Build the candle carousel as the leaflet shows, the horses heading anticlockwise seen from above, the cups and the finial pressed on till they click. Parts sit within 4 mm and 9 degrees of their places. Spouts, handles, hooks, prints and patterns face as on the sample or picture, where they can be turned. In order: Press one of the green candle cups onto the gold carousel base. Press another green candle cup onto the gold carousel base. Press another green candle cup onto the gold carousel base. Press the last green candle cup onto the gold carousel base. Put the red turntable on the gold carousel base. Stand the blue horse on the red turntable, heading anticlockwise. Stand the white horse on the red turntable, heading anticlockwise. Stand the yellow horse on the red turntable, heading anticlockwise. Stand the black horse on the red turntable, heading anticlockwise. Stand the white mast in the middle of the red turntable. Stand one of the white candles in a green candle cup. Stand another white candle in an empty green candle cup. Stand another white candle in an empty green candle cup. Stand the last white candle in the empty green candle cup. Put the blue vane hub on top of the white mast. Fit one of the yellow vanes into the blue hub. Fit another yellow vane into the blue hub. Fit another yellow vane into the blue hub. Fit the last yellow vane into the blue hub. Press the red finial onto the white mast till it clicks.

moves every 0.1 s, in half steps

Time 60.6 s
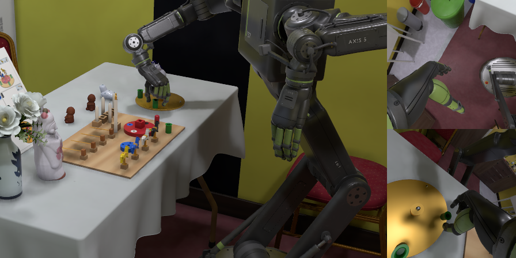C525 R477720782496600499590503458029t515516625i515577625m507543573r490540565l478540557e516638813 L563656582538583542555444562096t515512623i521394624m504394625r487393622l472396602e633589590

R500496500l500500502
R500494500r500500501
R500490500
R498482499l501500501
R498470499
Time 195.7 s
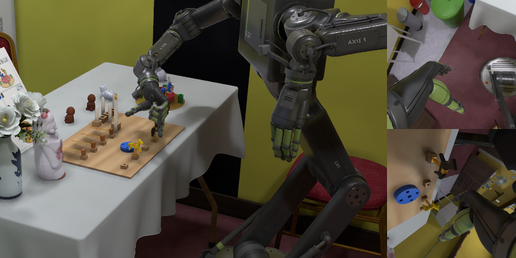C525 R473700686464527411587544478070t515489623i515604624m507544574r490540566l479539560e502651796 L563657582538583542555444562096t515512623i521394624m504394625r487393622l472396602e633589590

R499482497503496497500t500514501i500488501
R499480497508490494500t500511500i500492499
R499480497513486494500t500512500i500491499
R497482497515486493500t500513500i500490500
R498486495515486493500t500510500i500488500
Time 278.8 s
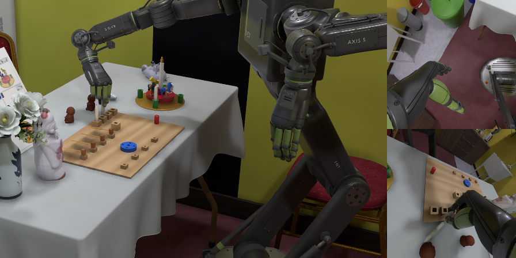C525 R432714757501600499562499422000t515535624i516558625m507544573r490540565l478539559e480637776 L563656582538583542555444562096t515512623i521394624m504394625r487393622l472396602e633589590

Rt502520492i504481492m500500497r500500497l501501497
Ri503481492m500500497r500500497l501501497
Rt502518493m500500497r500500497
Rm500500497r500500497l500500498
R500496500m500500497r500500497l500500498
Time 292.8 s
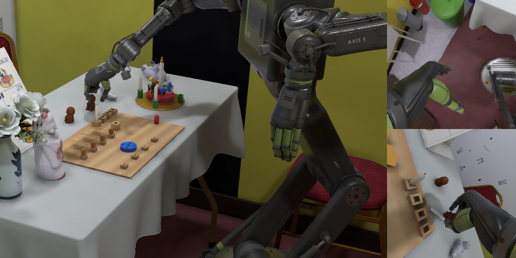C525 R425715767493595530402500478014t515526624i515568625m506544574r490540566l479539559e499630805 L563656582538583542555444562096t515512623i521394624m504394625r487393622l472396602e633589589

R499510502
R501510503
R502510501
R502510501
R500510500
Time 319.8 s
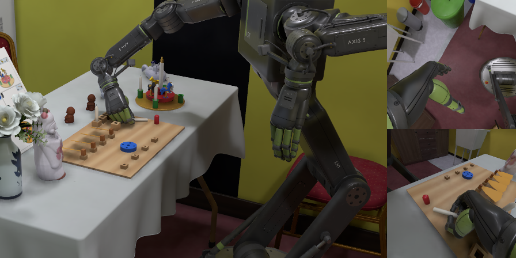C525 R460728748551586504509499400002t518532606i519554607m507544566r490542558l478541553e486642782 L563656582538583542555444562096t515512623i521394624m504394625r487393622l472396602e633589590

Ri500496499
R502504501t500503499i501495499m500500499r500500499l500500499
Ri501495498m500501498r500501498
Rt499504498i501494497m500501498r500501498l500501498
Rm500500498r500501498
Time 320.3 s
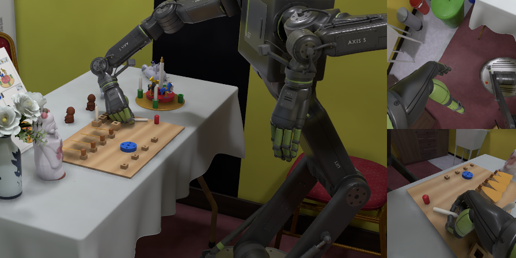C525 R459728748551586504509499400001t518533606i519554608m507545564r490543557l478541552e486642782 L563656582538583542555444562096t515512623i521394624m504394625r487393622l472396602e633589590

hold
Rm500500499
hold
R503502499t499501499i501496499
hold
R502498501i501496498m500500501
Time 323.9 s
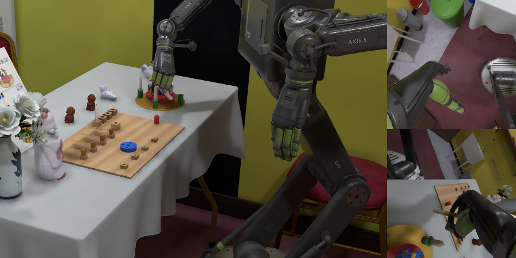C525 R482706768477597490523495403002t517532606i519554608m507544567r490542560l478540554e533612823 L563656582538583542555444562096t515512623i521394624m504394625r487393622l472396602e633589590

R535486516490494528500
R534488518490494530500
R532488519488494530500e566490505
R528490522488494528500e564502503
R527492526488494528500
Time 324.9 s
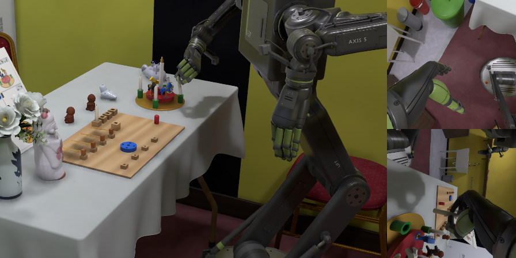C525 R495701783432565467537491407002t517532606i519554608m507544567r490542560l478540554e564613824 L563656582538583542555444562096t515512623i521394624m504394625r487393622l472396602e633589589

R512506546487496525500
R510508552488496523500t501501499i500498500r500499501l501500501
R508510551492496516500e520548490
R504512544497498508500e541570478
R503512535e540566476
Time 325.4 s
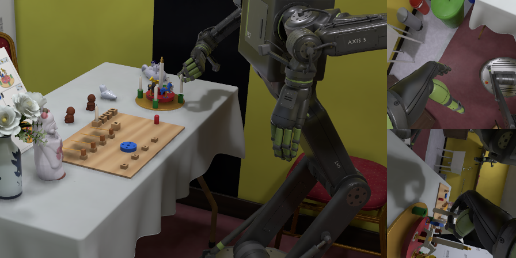C525 R497704795424551460541490409002t518532606i519555609m507544567r490541561l479540555e571627821 L563656582538583541555444562096t515512623i521394624m504394625r487393622l472396602e633589589

R502512524e524554479
R500514513e514540484
R498508506e508522490
hold
R498498499
hold
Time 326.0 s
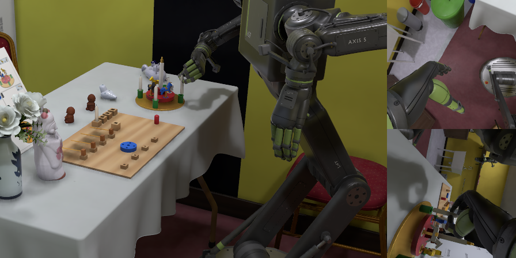C525 R497706798424551460541490409002t518532606i519555609m507544567r490541561l479540555e575635817 L563656582538583542555444562096t515512623i521394624m504394625r487393622l472396602e633589589

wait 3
R496498499
hold
Ri501497498
hold
hold
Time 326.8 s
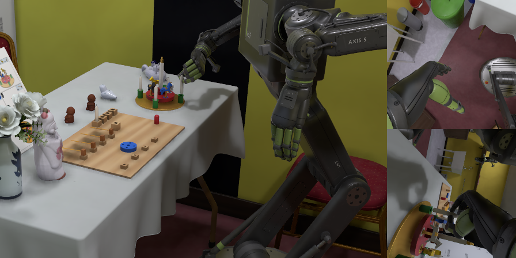C525 R497706798424551460541490409002t518532606i519555608m507544567r490541561l479540555e575635817 L563656582538583542555444562096t515512623i521394624m504394625r487393622l472396602e633589589

hold
hold
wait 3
R496502499499500502500
R494504498e502516494
R494504498499500502500e504516493
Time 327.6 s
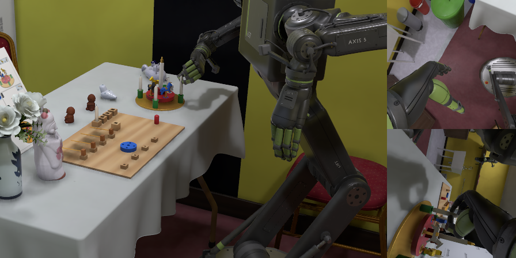C525 R496706798423550460541490409002t518532606i519554608m507544567r490541561l479540555e575637817 L563656582538583542555444562096t515512623i521394624m504394625r487393622l472396602e633589589

R496504499e502514494
R498506499e503516492
R498508499e503518492
R498508499e503518492
R498508499e503518491
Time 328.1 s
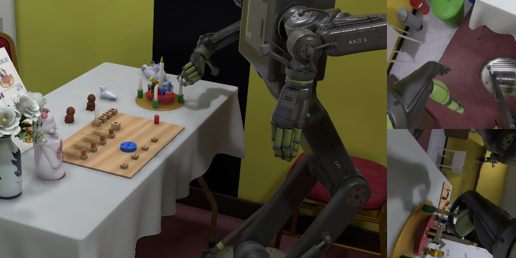C525 R496708798423550460541490409002t518532606i519554608m507544567r490541561l479540555e575641815 L563656582538583542555444562096t515512623i521394624m504394625r487393622l472396602e633589589

R498510499e503518491
R498510499e503518491
R498508499
hold
hold
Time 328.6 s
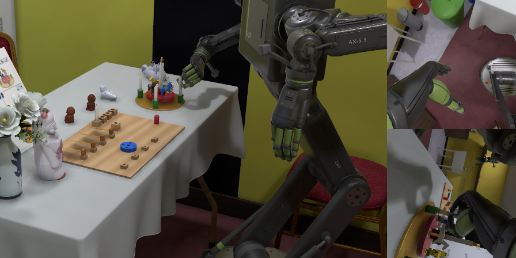C525 R496710798423550460541490409002t518532606i519554608m507544567r490541561l479540555e576644813 L563656582538583542555444562096t515512623i521394624m504394625r487393622l472396602e633589589

hold
Rt499501499
Ri500496498r500501499l500500499
R498500499t500502499m500500499r500501498
Rl500501498
R498500499m500500498
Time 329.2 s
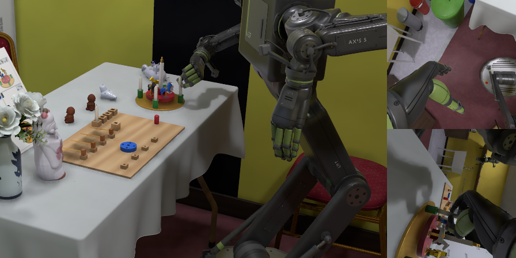C525 R496710798423550460541490409001t517533606i519555608m507544567r490542559l478541553e576644813 L563656582538583542555444562096t515512623i521394624m504394625r487393622l472396602e633589589

R498502499r500500499
R498504499
R499506497t500502498i501495497r500501499e503514492
R499508497t500503498i501494496m500501498r499501498l500500499e503518491
R498510499t501504498e501518490
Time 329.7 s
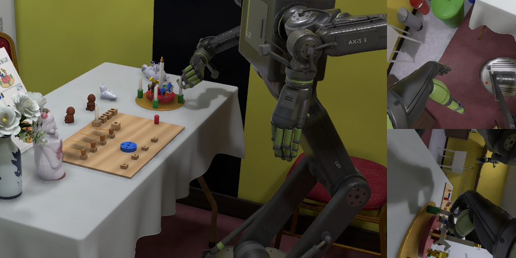C525 R496711798423550460541491409001t517534606i519555608m507545564r490543557l478541552e576647812 L563656582538583542555444562096t515512623i521394624m504394625r487393622l472396602e633589589

R498498499t501504497i502492495l500501499e499498502
Rt501504497m500500499l500501499
hold
Rr500501499
hold
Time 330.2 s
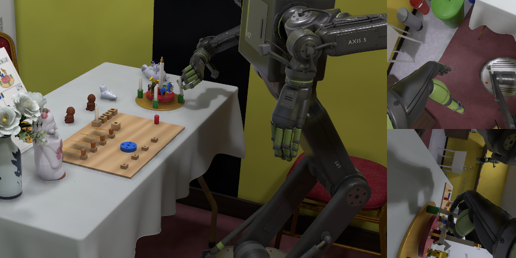C525 R496711798423550460541490409001t518534606i520555608m507545563r490543556l478542551e576646812 L563656582538583542555444562096t515512623i521394624m504394625r487393622l472396602e633589589

hold
R498496499t500503498i500493496
R498492499t500500498i500495497
R498492499504500499500t500500499m500500501r500499501
R499494502511500498500l501499501
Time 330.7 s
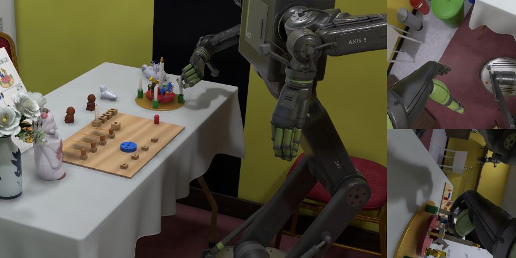C525 R496710798423551461541492409002t518533606i519554608m507545563r490543556l478542551e576645812 L563656582538583542555444562096t515512623i521394624m504394625r487393622l472396602e633589589

R499496502514500496500i500496498m500500502r500499501
R497498501513500498500
R498500499509500499500
hold
hold
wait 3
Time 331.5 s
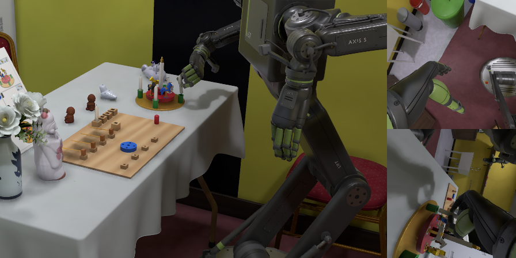C525 R496710798424555466541499409002t518533606i519554608m507545565r490542557l478541552e578642813 L563656582538583542555444562096t515512623i521394624m504394625r487393622l472396602e633589589

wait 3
R498502499
R497506501
R499508502
R500508500
R499506497502500501500
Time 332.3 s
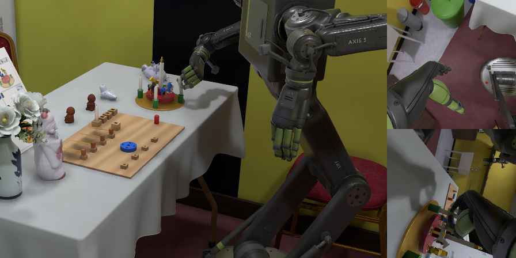C525 R496711799424555466541499409002t518533606i519554608m507545565r490542557l478541552e577643813 L563656582538583542555444562096t515512623i521394624m504394625r487393622l472396602e633589589

R499508497504500501500
R501510498506500502500t500502498
R501510498508500503500t500501499m500500499
R499510497508500503500
R499510497506500502500t500502498i501495497
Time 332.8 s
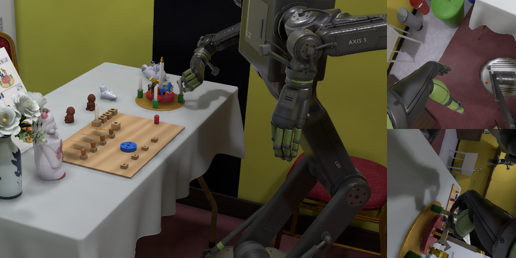C525 R496714798423555468541505409002t517533606i519555608m507545564r490542557l478541552e578643813 L563656582538583542555444562096t515512623i521394624m504394625r487393622l472396602e633589589

R499510497t500501499i501496498
R498510499t500502498i501495497
R500510500t500503498i501494497r500501499
R500510500t500502498i501495497m500500499l500501499
Rt500501499
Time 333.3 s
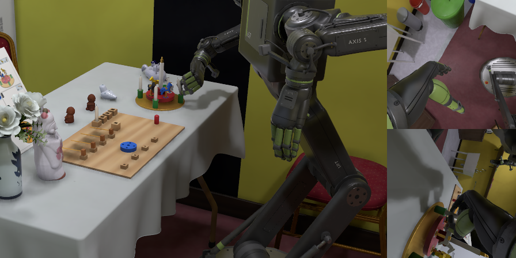C525 R496716798422555469540506409002t517533606i519555608m507545564r490543557l478541552e578644812 L563656582538583542555444562096t515512623i521394624m504394625r487393622l472396602e633589589

R498496499t501502498i501494497
Rt501503498
hold
hold
hold
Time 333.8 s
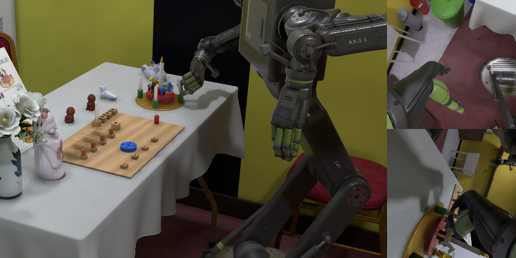C525 R496716798422555469540506409001t518534606i519555609m507545563r490543556l478542551e578644812 L563656582538583542555444562096t515512623i521394624m504394625r487393622l472396602e633589589

hold
Rt499500498i501495497
R500500500m500500501l501499501
R502500501497500501500r500500501
R502502501494500500500i501496498r500499501
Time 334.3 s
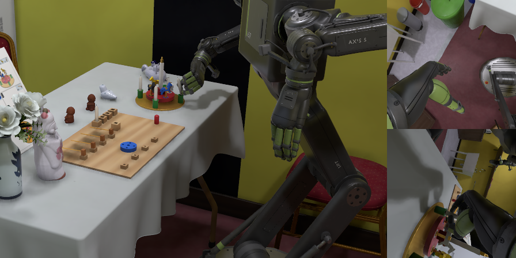C525 R497716798422554469541505409002t517532606i519554608m507545564r490543557l478541552e578644812 L563656582538583542555444562096t515512623i521394624m504394625r487393622l472396602e633589589

R502502501494500500500e498514493
R501500503493500502500e501518490
R501502503493500502500e501516492
R503502503494500500500e498514493
R502502501494500500500t501502499m500500501
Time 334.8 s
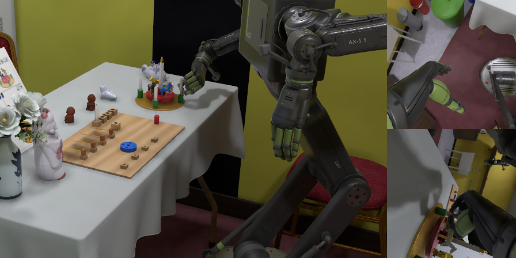C525 R497716799422551465541499409002t517532606i519554608m507545564r490542557l479541552e578648810 L563656582538583542555444562096t515512623i521394624m504394625r487393622l472396602e633589589

Rm499500500
R500500500
R500500500t501503498i501495497
Rm500500499r500501499
Rl500501499
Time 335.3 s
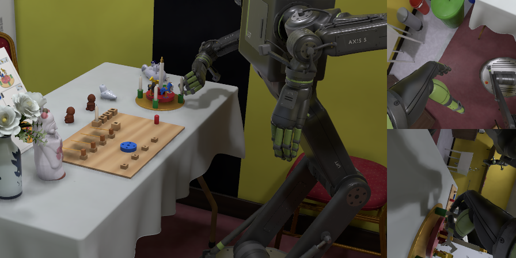C525 R498716799422551464540498409002t517533606i519555608m506545564r490542557l479541552e577649810 L563656582538583542555444562096t515512623i521394624m504394625r487393622l472396602e633589589

Rt500503498i501494496
R497502501t500504498i501493496r500500499
Rt500505497i501492495
hold
R498504499
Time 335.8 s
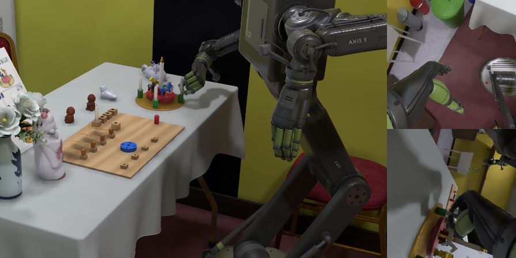C525 R498716799422551464541498409001t517534606i519555608m506545563r490543556l478542551e577649810 L563656582538583542555444562096t515512623i521394624m504394625r487393622l472396602e633589589

R498506499t501505497
R498500499
R500498500
hold
hold
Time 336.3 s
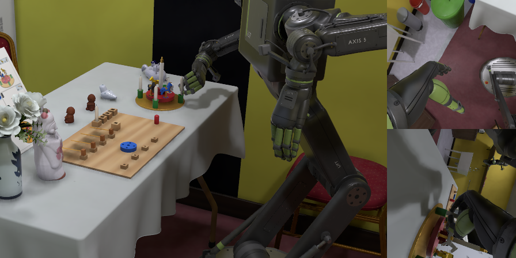C525 R498716799422551464541498409001t517534606i519555608m506545563r490543556l478542551e577649810 L563656582538583542555444562096t515512623i521394624m504394625r487393622l472396602e633589589

hold
hold
R498496499t501503497i502493495m500500499
R498494499t500501498i501495497
R494494498t500500499m500500501
R491496495r500500501l500499501
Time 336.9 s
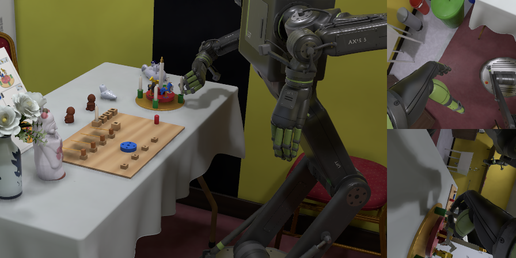C525 R497716799422551465540498409001t517533606i519555608m506545563r490543556l478542551e577648810 L563656582538583542555444562096t515512623i521394624m504394625r487393622l472396602e633589589

R489498494m500500502
R489500494i501496498
hold
hold
hold
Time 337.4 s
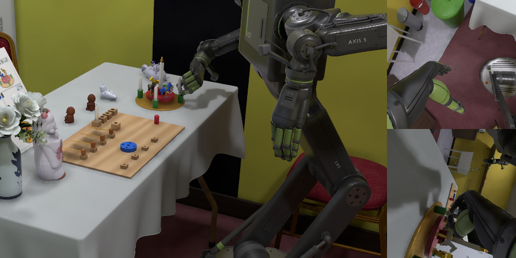C525 R496716798422551464540498409002t517533606i519555608m506545565r490543557l478541552e576649810 L563656582538583542555444562096t515512623i521394624m504394625r487393622l472396602e633589589

hold
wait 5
R501502498
R501504498e504508493
R500504500e503510492
R500502500e502506494
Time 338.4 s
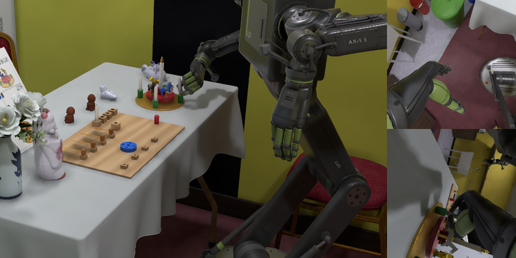C525 R496716798422551464541498409002t517533606i519554608m506545565r490543557l478541552e577650809 L563656582538583542555444562096t515512623i521394624m504394625r487393622l472396602e633589589

R500504500e501504496
Re501504496
R500504500
R500504500
R500504500
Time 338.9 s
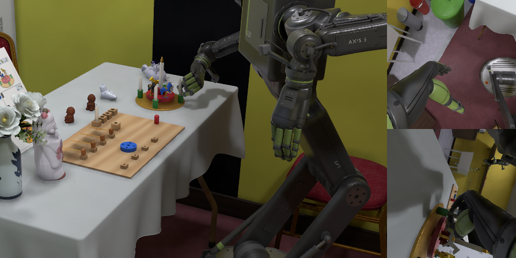C525 R496718798422551464540498409002t517533606i519554608m506545565r490543557l478541552e577651809 L563656582538583542555444562096t515512623i521394624m504394625r487393622l472396602e633589589

R498504499
hold
R500502500
Re504506495
hold
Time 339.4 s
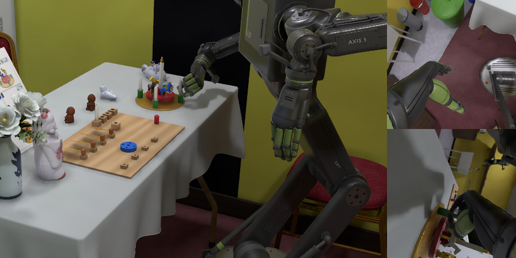C525 R497718799422551464540498409002t517533606i519554608m506545565r490543557l478541552e577652808 L563656582538583542555444562096t515512623i521394624m504394625r487393622l472396602e633589589

Rt501502498i501495497
Rt500501499i500496498
Ri500498499
Rt499500500i500499500
Rt500498500i500502500
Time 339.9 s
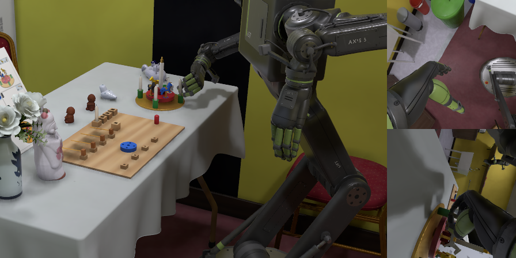C525 R497718799422551464540498409002t517533606i519555608m506545565r490543557l478541552e577652808 L563656582538583542555444562096t515512623i521394624m504394625r487393622l472396602e633589589

Rt500495502i500504500
Rt500495501i500505500
Rt500498499
Ri500503500
Ri500503500m500500501r500500501l500500501
Rt500502500i499503500m500499505r500500503l500500503
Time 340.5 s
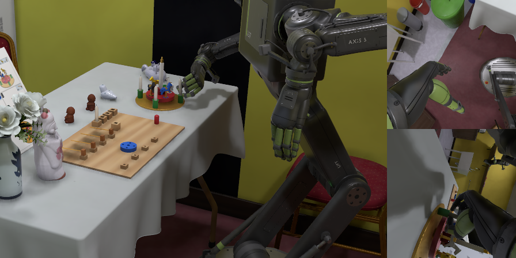C525 R497718799422551464540498409009t517528606i519561608m506545565r490543557l478541552e577652808 L563656582538583542555444562096t515512623i521394624m504394625r487393622l472396602e633589589

Rm500500506r500500504
R498496499m500500506r500498505l500500503
R498494499t501501500m500500504r500498504l501498504
R498488499m500500502r500500502
R498480499m500500502r500500502l501499503
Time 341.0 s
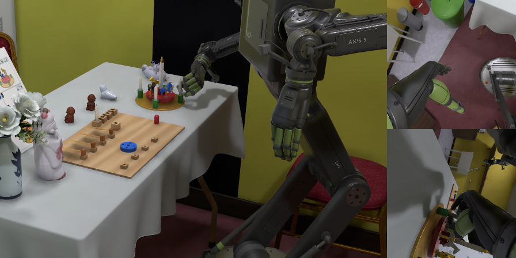C525 R497717799422551464540498409008t518531606i518563608m506544573r490541564l478539558e577652808 L563656582538583542555444562096t515512623i521394624m504394625r487393622l472396602e633589589

R498476499r500500502
R498476499
R498480499r500499501
hold
hold
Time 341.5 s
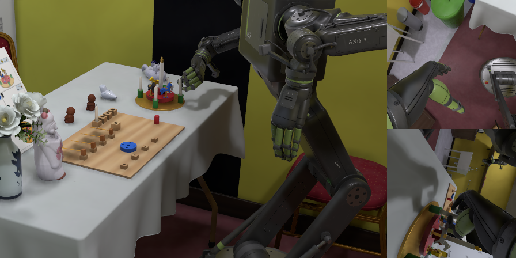C525 R497712798422551464540498409008t518531606i518563608m506544574r490540566l479539559e579649809 L563656582538583542555444562096t515512623i521394624m504394625r487393622l472396602e633589589

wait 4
R500500500
hold
hold
R494500500t500504500i501495499
R487498500t500505500i501494499
hold
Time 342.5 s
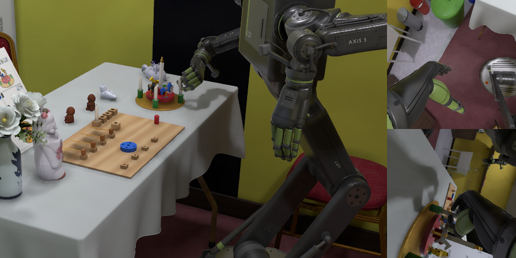C525 R496712799422551464540498409003t518534606i519559608m506544574r490540566l479539559e578649810 L563656582538583542555444562096t515512623i521394624m504394625r487393622l472396602e633589589

Ri500495500
Rt500498499i500499499
Rt500502498i500496498m500500498r500500498l500500499
R498500499t500506496i501494496m500500497r500500497l500500497
Rt501508496i502493496m500500497r500500497l501500497
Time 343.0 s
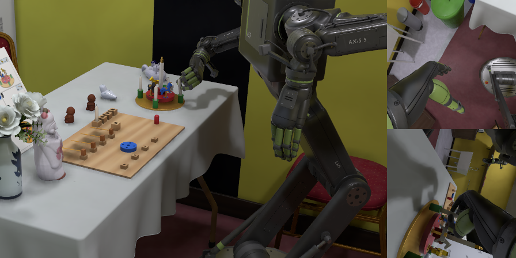C525 R495712799422551464540498409001t518535606i519557607m506544572r490540564l479539558e578649810 L563656582538583542555444562096t515512623i521394624m504394625r487393622l472396602e633589589

Rt501509496i502491496m500500497r500500497
Rt500506498i501494498m500500497r500500497l501501498
Rt500503499i500496498m500500497r500500497l500500498
R500502500m500500497r500500497l500500498
Rm500500497r500500497l500500498
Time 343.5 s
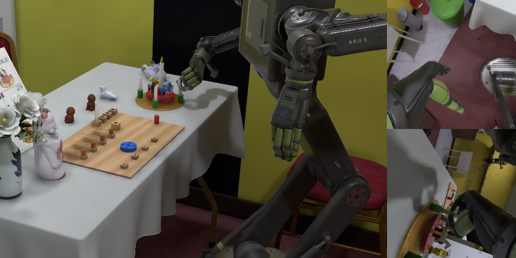C525 R495712799422551464540498409000t518535606i519557608m506544567r491540560l479540554e578649810 L563656582538583542555444562096t515512623i521394624m504394625r487393622l472396602e633589589

R502504501m500500497r500501498l500501498
R502506501
R500508500
R500508500m500501499r499501499l500501499
R500508500
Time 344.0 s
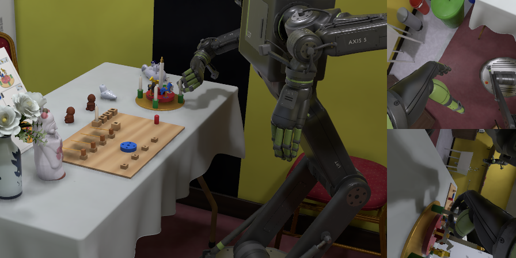C525 R496714799422551464541498409001t518535606i519557608m506544564r490541558l479541552e578650809 L563656582538583542555444562096t515512623i521394624m504394625r487393622l472396602e633589589

R498510499
R498510499r500502499
R498508499
Rt501505498i500495497
Rt502506498i501494497m500500499
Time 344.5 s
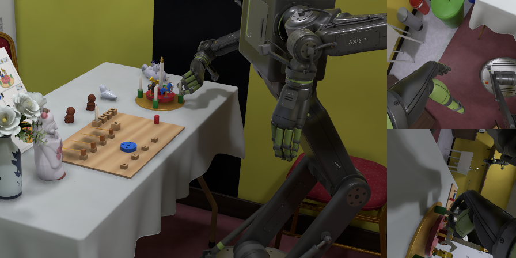C525 R496716799422551464540498409001t517535606i519556607m506545564r490543556l478541552e577651809 L563656582538583542555444562096t515512623i521394624m504394625r487393622l472396602e633589589

Rt502507497i502493496l500500499
Rt502508497i502492496
R498500499t502509496i501491495
hold
hold
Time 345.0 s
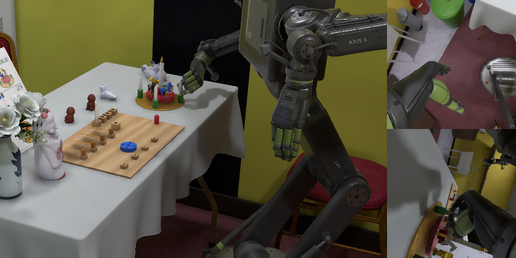C525 R496716799422551465540498409001t517535606i519556608m506545563r490543556l478541551e577650809 L563656582538583542555444562096t515512623i521394624m504394625r487393622l472396602e633589589

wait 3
Rt501506498i501494497
Rt500502499i500498499
Rt500499500i500501500
Rt500496501i499504500
Rt500494501i499507500m500500501
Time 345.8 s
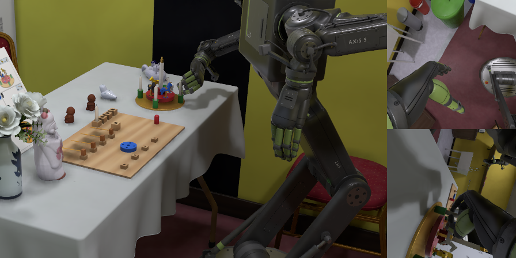C525 R496716799422551464540498409003t517533606i518558608m506545563r490543556l478541551e577650809 L563656582538583542555444562096t515512623i521394624m504394625r487393622l472396602e633589589

Rt500492500i499508500m500499505r500500503l501498503
R498498499t500497500m500498507r500498506l501498505
Rm500499507r500499504l500499503
Rm500500506r500497504l500500505
Rr500498504l500500504
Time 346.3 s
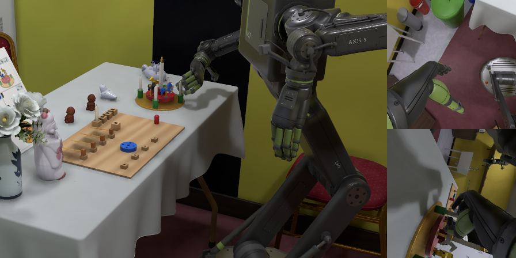C525 R496716799422551464540498409012t517528606i517566608m506543572r490541562l478539556e577651809 L563656582538583542555444562096t515512623i521394624m504394625r487393622l472396602e633589589

R500498500
R508496503m500500501r500500502
R515492505m500500501l501500501
R523482508r500501501
R525470508
